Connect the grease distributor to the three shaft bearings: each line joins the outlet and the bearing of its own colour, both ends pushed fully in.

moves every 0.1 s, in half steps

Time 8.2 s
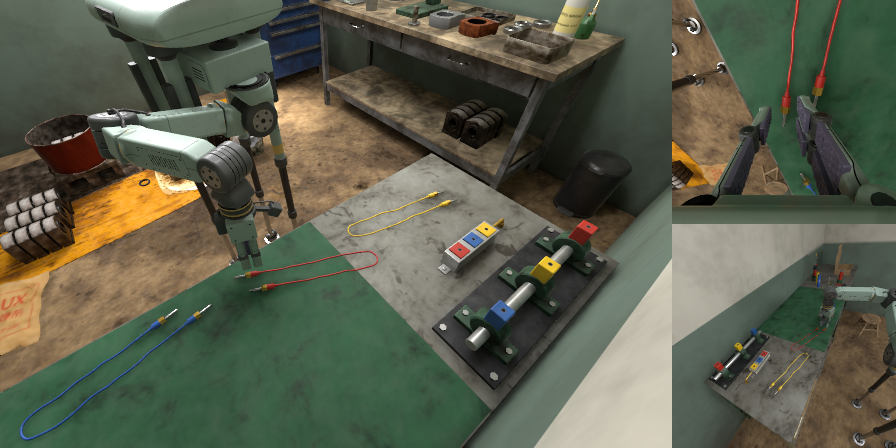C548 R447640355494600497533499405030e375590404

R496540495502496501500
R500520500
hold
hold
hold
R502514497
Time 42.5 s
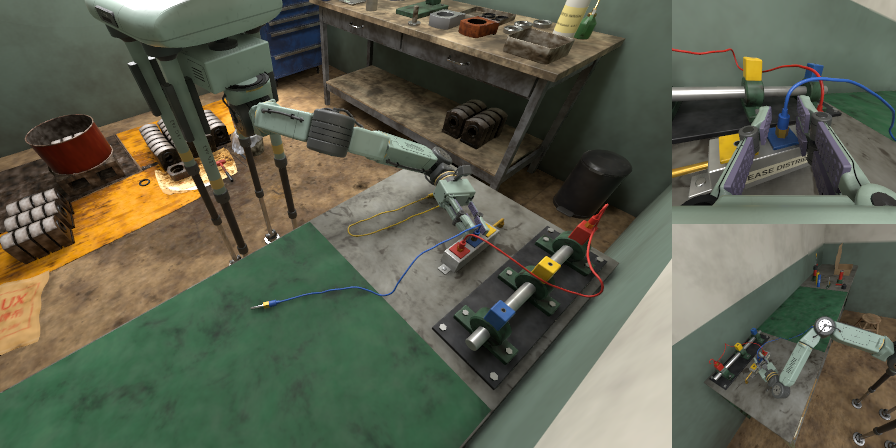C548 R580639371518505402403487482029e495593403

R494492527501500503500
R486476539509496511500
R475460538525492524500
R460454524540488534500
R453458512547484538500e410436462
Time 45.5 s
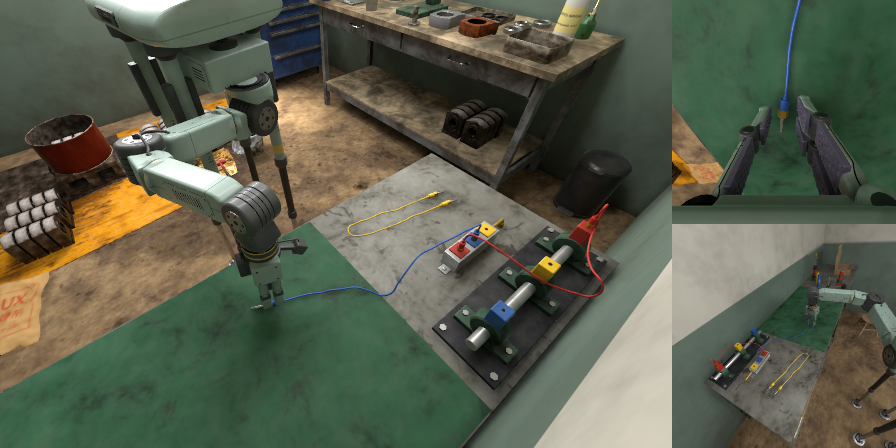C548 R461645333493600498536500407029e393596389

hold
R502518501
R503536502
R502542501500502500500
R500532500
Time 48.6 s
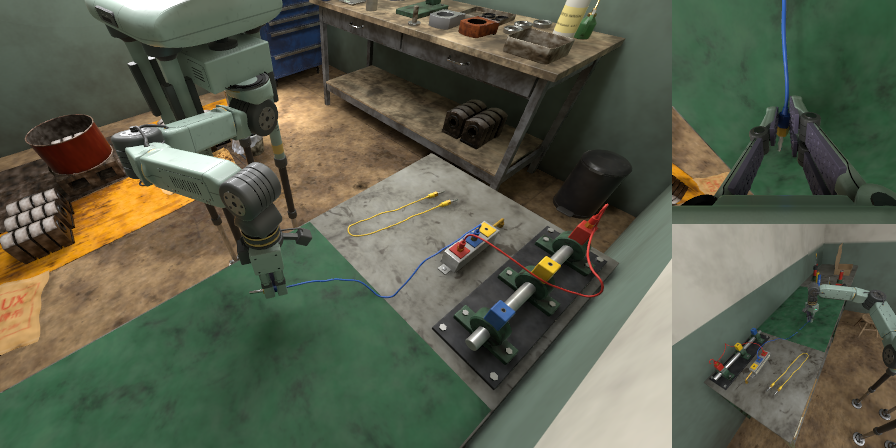C548 R466635333499600491523491403012e394593390

R562430493467540474500
R569438490463540469500
R574450489463536466500e494494506
R580454488461536465500e503496499
R584458489463536466500
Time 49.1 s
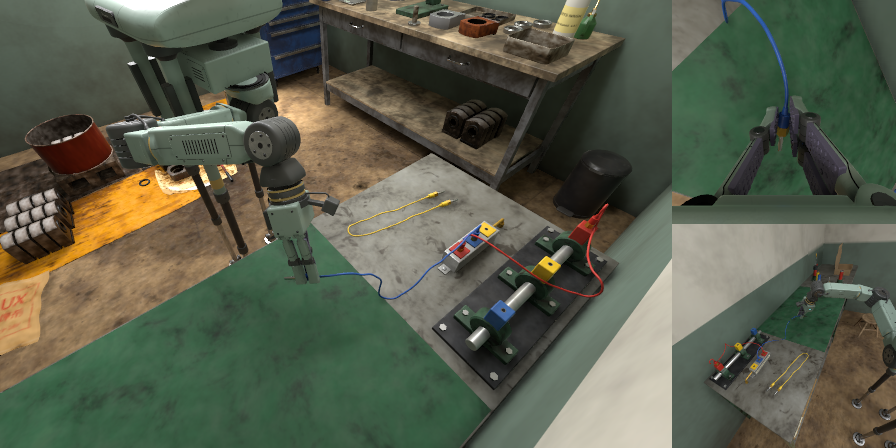C548 R485620330518587455481458411012e393588392

R587460488465536465500
R595462486465536465500
R599464484469536467500
R605466483473536468500
R608468482479536467500
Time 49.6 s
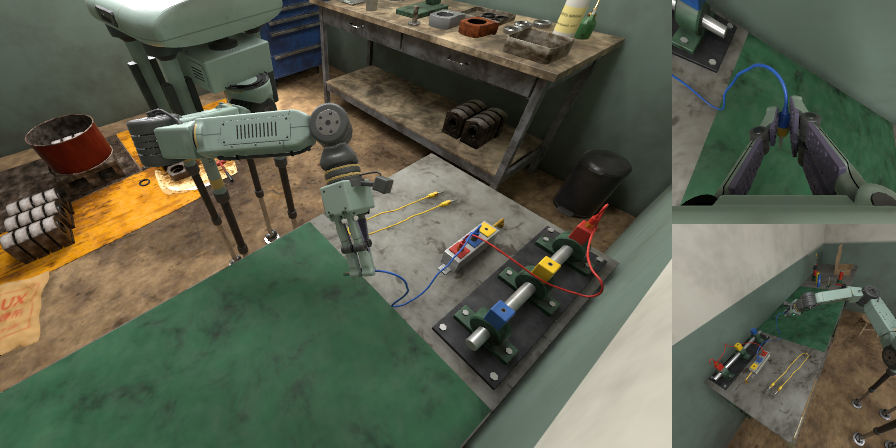C548 R512610326521565427440449438012e408584386

R613472481485536468500
R619472480491538470500
R616478481490536472500
R613482481484536470500
R609490481470532469500
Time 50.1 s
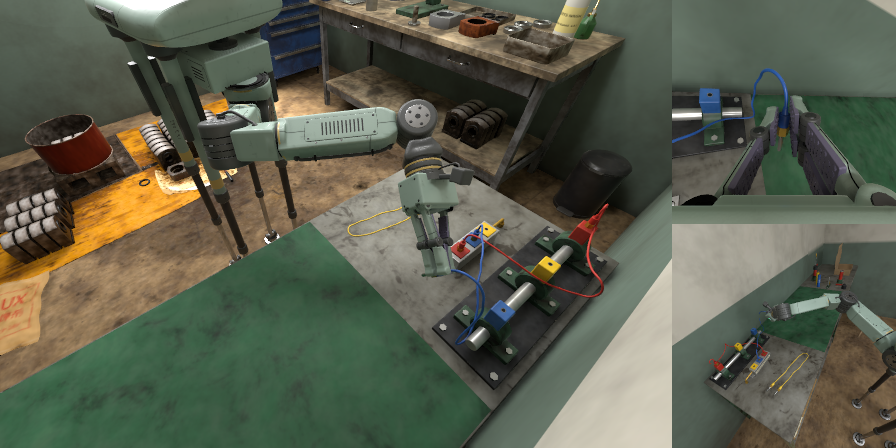C548 R540604322512552416414463465012e444583383

R602498483459530471500
R592506484453526474500
R586514485450522474500
R581524486454520475500e616538543
R567532489466516480500e607526552
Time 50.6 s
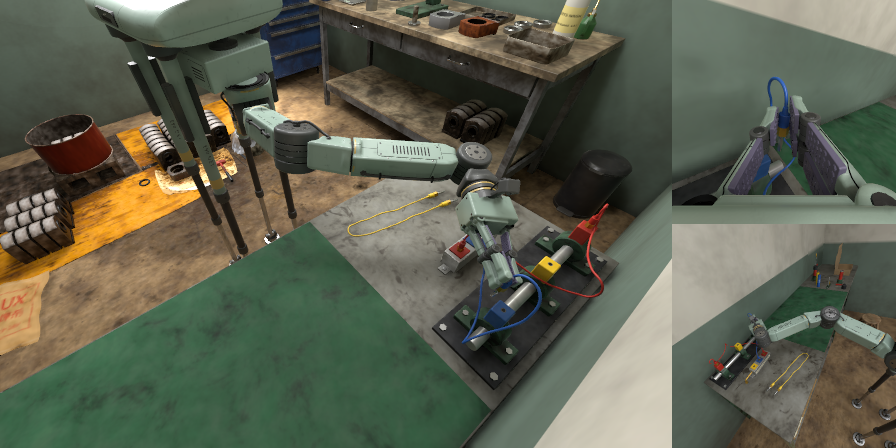C548 R567607317498511401401483501012e477593390

R542530494479508488500e574514540
R518530498e534504520
R502518497
hold
R498502499
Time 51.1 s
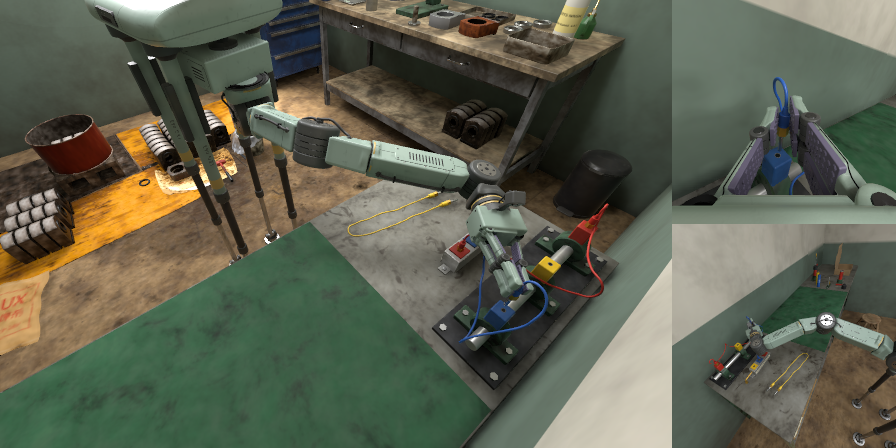C548 R572612317496505400401486503012e487594396

R498502499500502500500
hold
hold
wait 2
R499508497499500497500
R501514496498500496500e502500504
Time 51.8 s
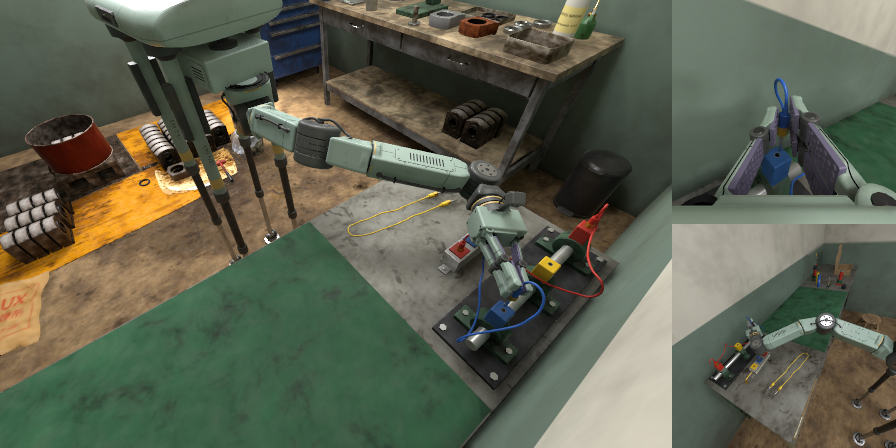C548 R572612317495505400401487504012e487595396

R501516496e504498505
R501514498e504496505
R500518500
R502522501
R500528500
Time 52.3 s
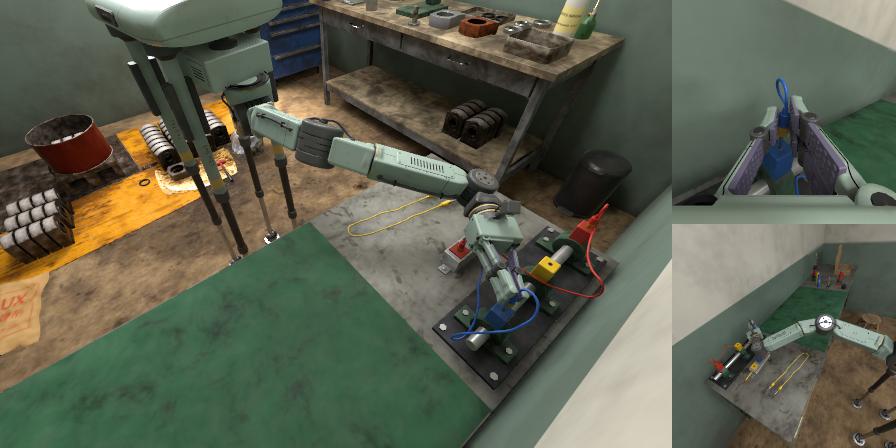C548 R572617316495504400401488504012e488596397

R500528500
R500536500504500501500
R500536500506500502500
R499544497
R499550497509500501500
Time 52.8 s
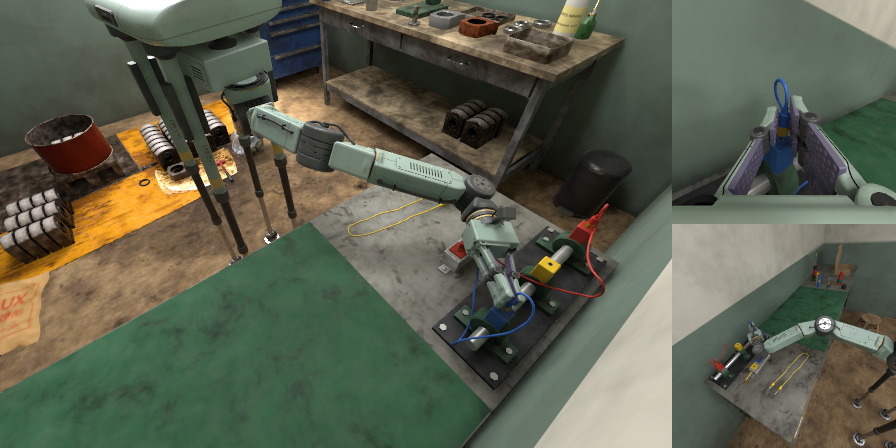C548 R572620316496503400401489504013e489598397

R501548498
R500526500
R500508500504500501500
R500494500502500501500
R500490500
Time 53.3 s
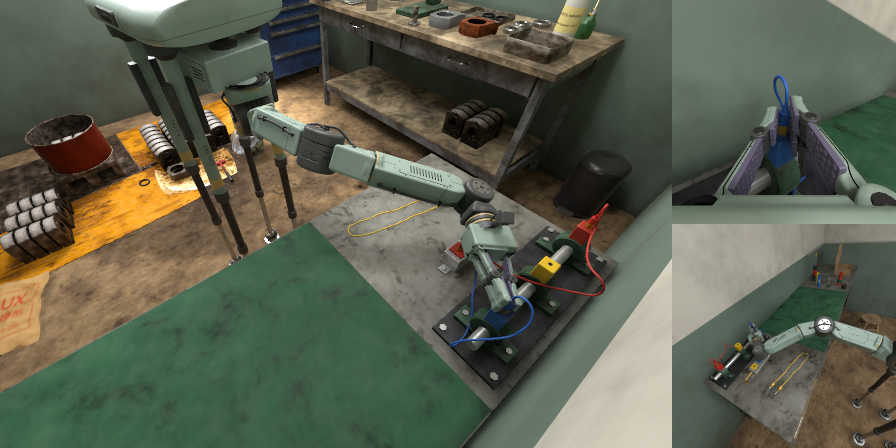C548 R572623316495504400401488504013e489599396

hold
R499490502
R499490502497500501500
R499490502497500501517
hold
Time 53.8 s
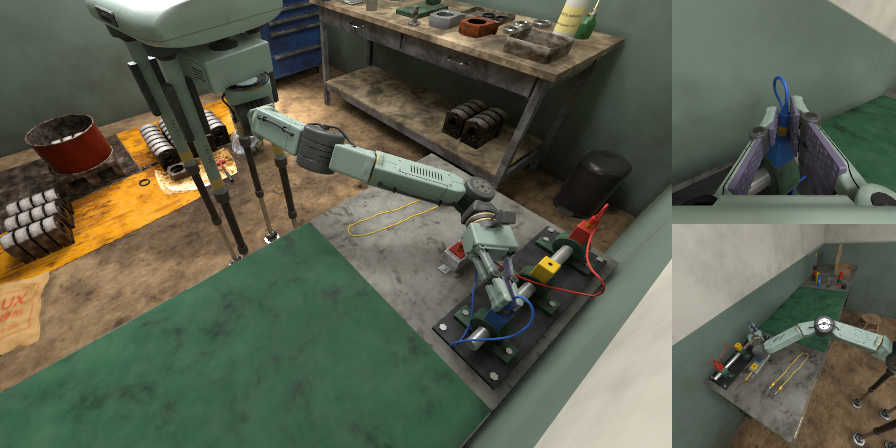C548 R572622316495504400401488504015e489598397

hold
hold
hold
hold
R501500503
R502496518
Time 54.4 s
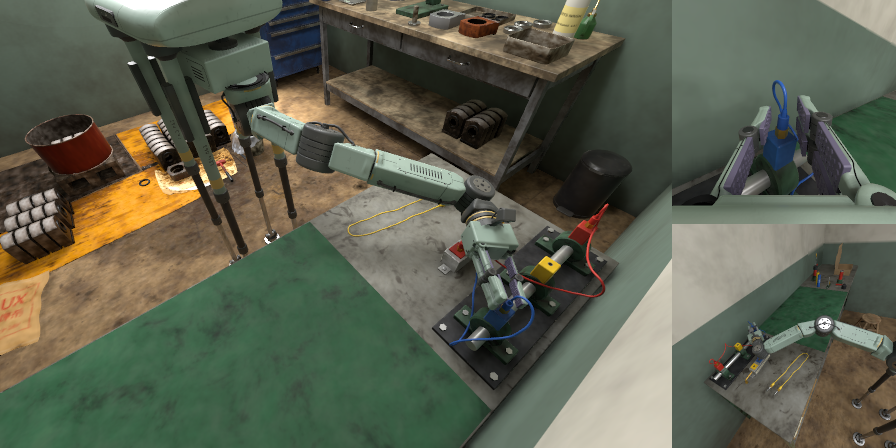C548 R572622316495504400401488504030e489598397

R502488537505498496500
R501474553521496483500
R499462559536494471500
R500462558548494467500
R501468553554494466500
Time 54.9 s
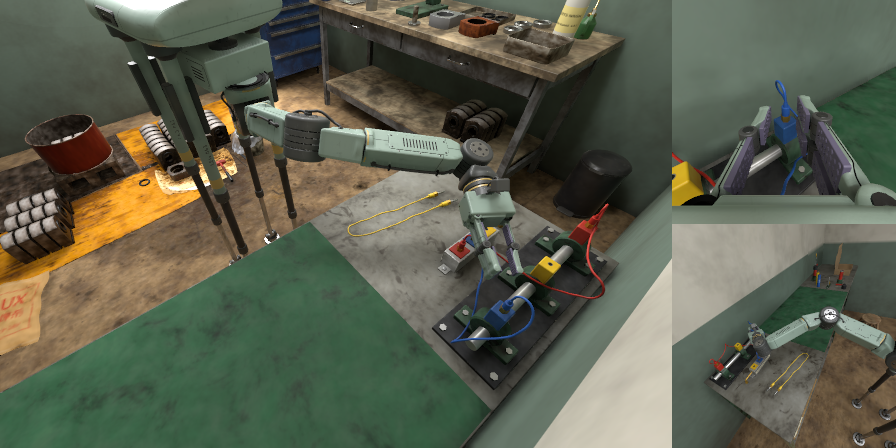C548 R572616328501522403400502499030e481588394

R501474553555498464500
R501478563553502463504
R501486582544504459500
R501498597534506455500e465496484
R500508601536510459500
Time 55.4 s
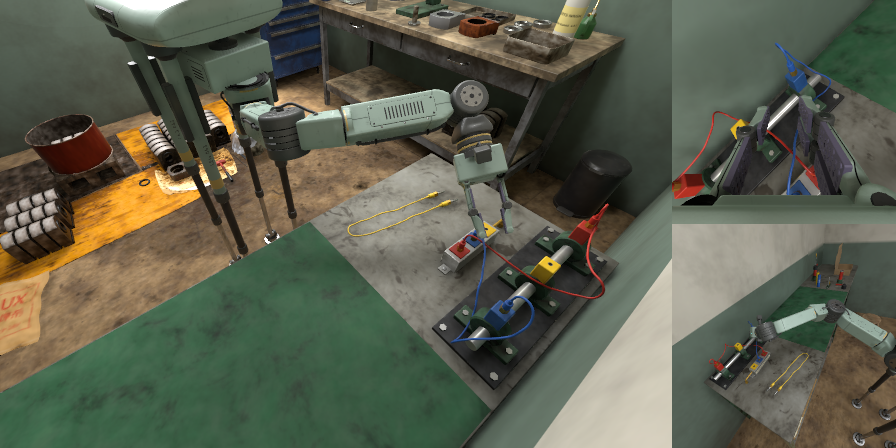C548 R572610349519560423408539508034e471584390

R501516604544512467500
R503524600551514476500
R504530596557516487500
R505536594558518495500
R505542594558518500500
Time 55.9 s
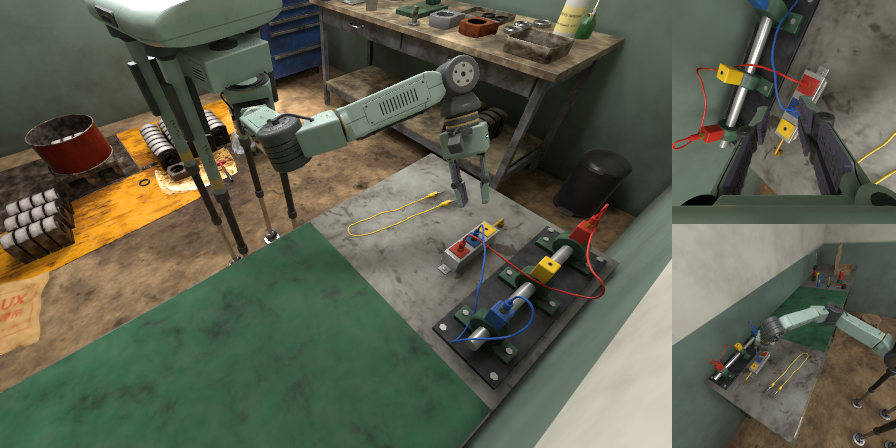C548 R572616376524585454421545541034e473590389

R503548593556518506500
R503554593556520510500e533520512
R504564592551522514500e533516515
R504572584544522517500e529516514
R503578572533520515500e523526508
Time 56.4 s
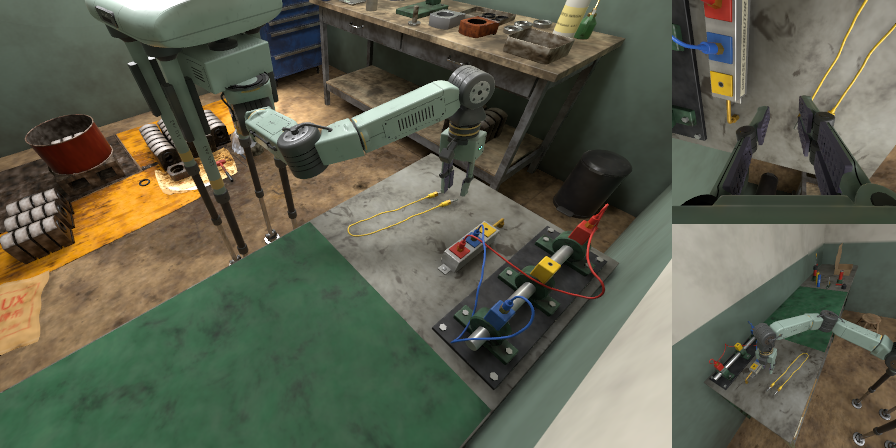C548 R573632401510599494429511569034e481596392

R502576554522516510500
R501562534513510506500
R500542514
R501518503
hold
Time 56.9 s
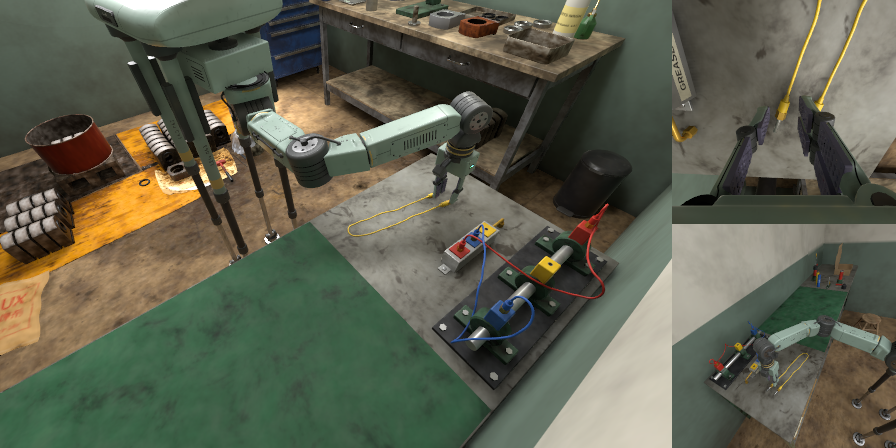C548 R574646409505600504434500575034e483603392

hold
hold
R499516497
R499530497501500498500
R501536498
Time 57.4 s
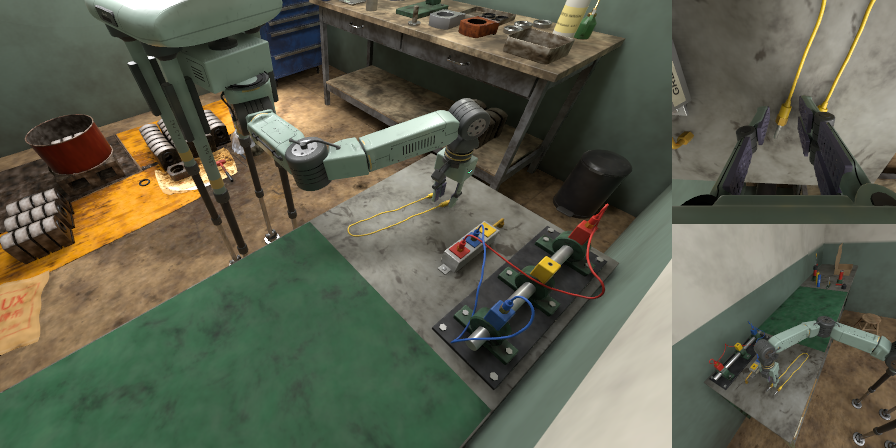C548 R574649408505600505434500575034e483605391

R500532500
R500524500
R500518500
R500510500
R500506500500500500466
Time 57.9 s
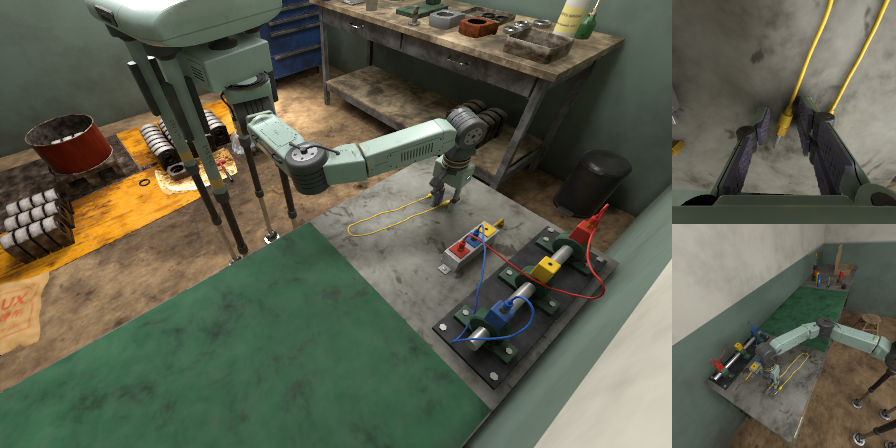C548 R574654408506600505434500575034e482607391

hold
hold
hold
hold
hold
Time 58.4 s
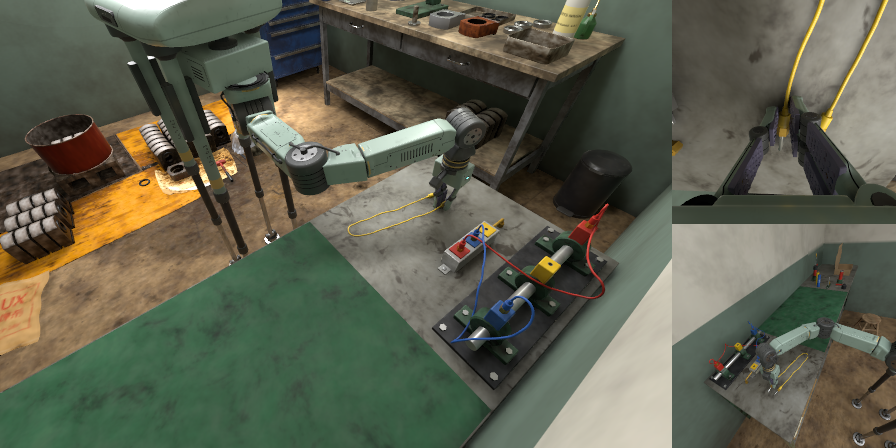C548 R574654408505600505434500575013e482608391

hold
hold
R501502498
R501492498
R501476498
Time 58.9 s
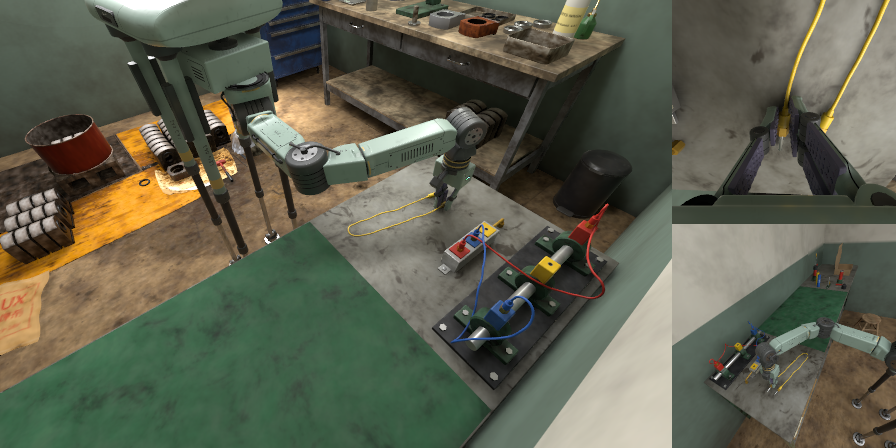C548 R574653408506600505434500575012e482607391

R500458500
R499452502
R500468500
R500490500
hold
hold
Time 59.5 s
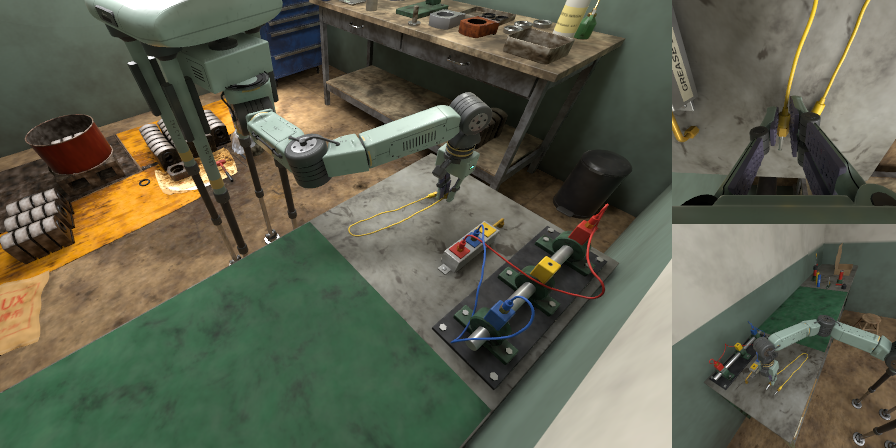C548 R574646408506600505434500575012e483603392

R501478498498496499500
R502454497492492497500
R506434492478482490500
R508428484462474482500
R510436478451472480500
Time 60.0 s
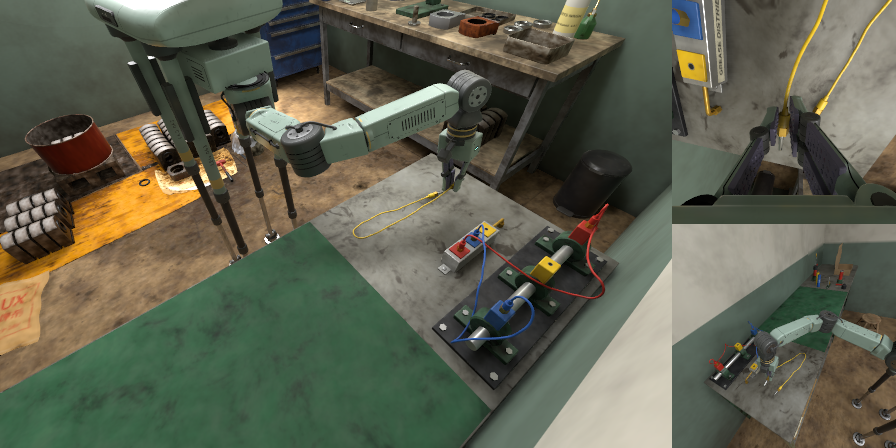C548 R575635407511599494428512568012e481594392

R512450479447472482500
R514458476444474487500
R514464476441476492500
R516470472439476498500
R517474468441478506500e512484515
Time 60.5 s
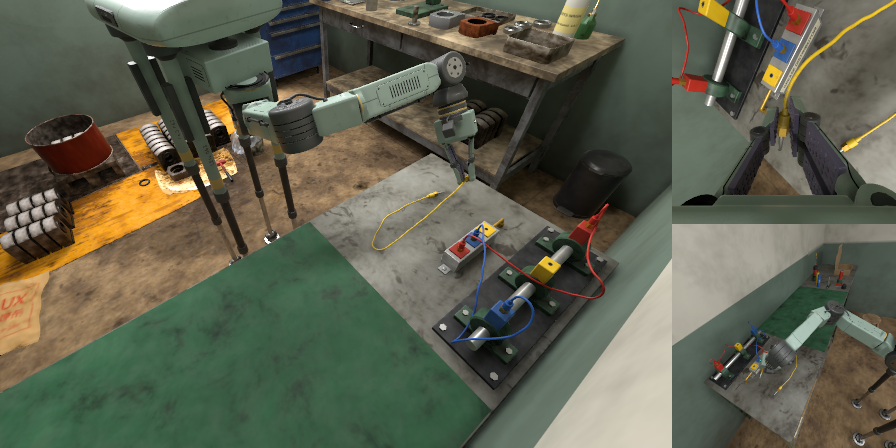C548 R578622399530579447417550527012e478581395

R520478463444478516500e523500515
R524482461446478524500e529494522
R524486456452480536500e532480531
R525492452458484542500
R523500458454488537500
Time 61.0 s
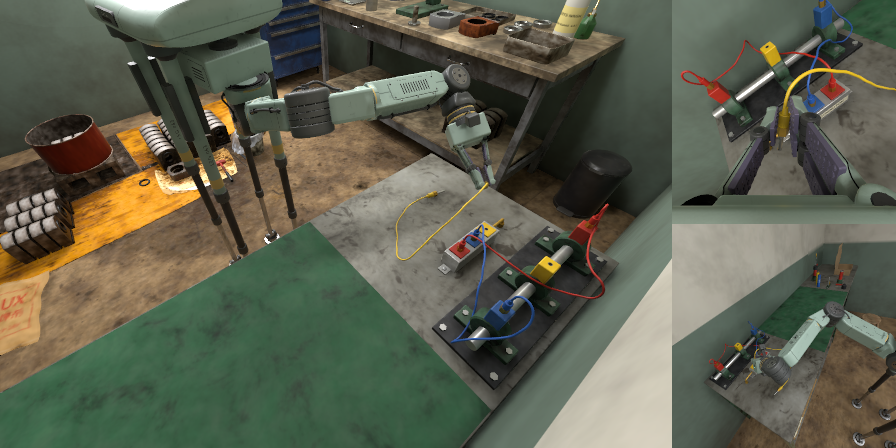C548 R585617388526555421405529489012e486578402

R520510466447492530500
R517518471439496527500
R514526476441500524500
R512536479450502522500
R509542482461502522500
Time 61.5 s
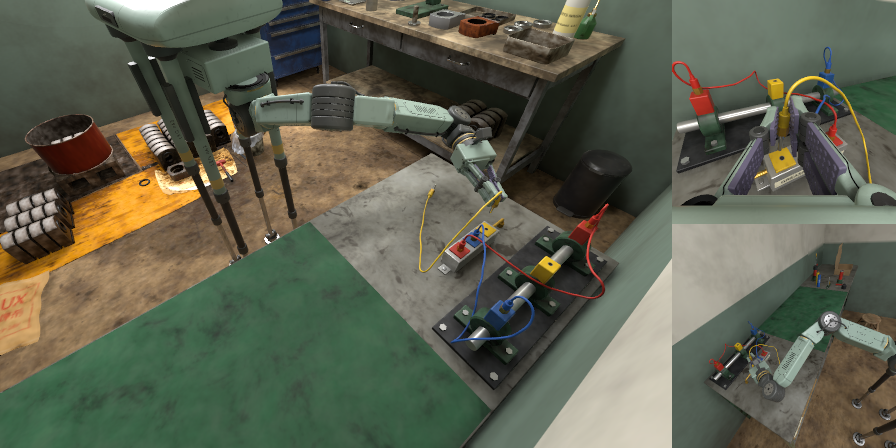C548 R589623380519515403402496480012e498583410

R506542487478502515500
R502536494
R499520497
hold
R500500500
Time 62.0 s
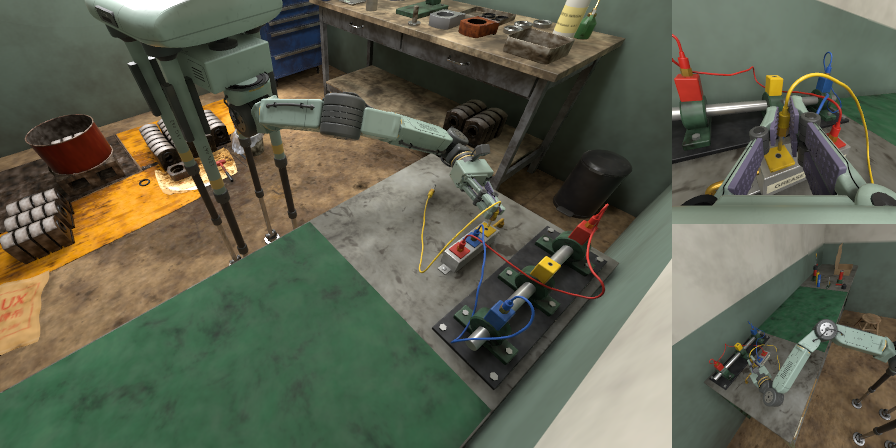C548 R590630378517507402402488482012e501588412

hold
R500500500
R500506500
R501512503
R501514503
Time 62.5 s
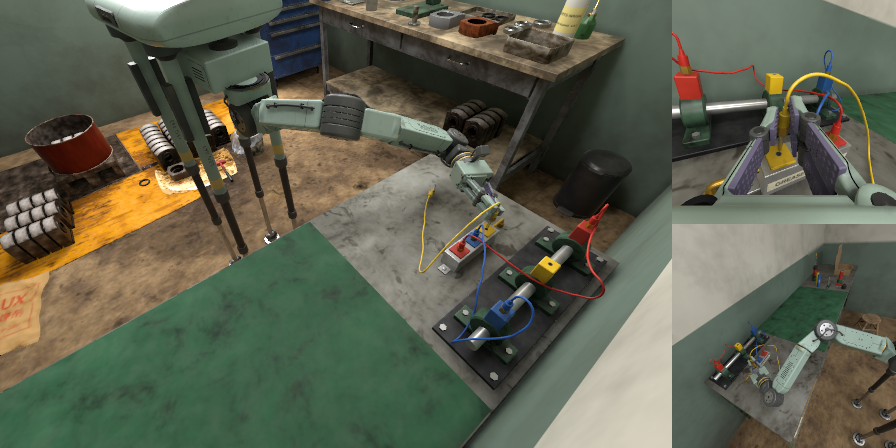C548 R590631379517507402402488482012e502589412

R500514500
R500518500
R500524500
R500526500
R500528500
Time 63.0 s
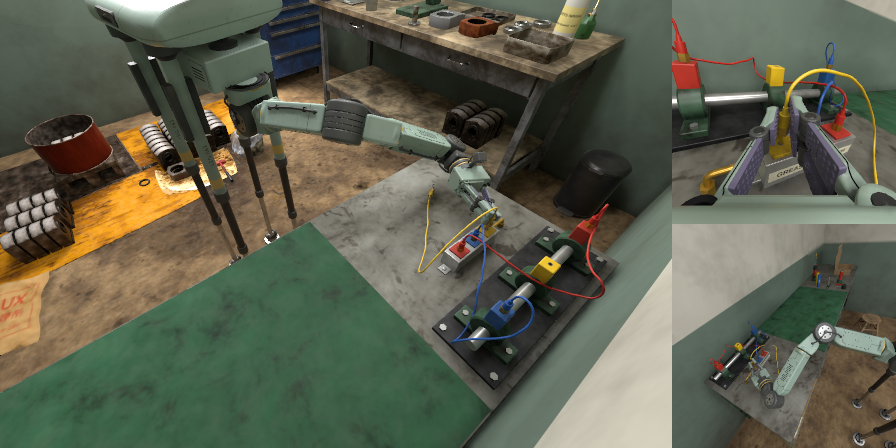C548 R590636379517507402402488482012e503592412

R500532500503500499500
R501534498506500502500
R501538498
R501536498506500502500
hold
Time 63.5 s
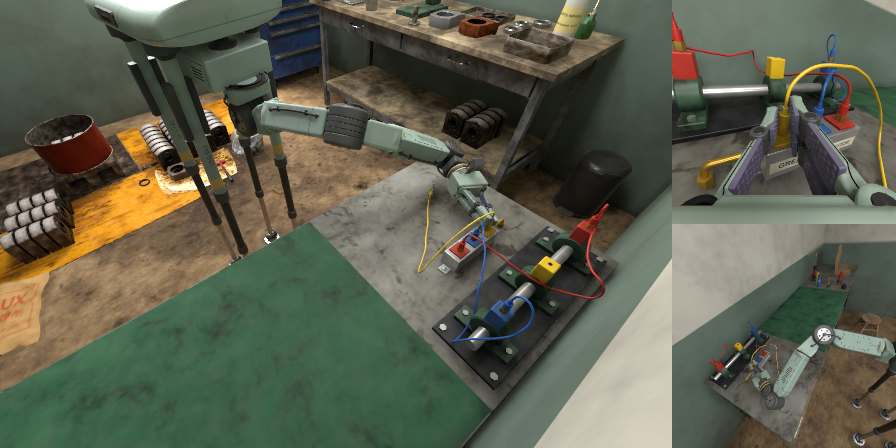C548 R590640379517507402402489482012e504595412

hold
R502512501505498503500
R502496501502498504500
R500492500
R500492500500500500500
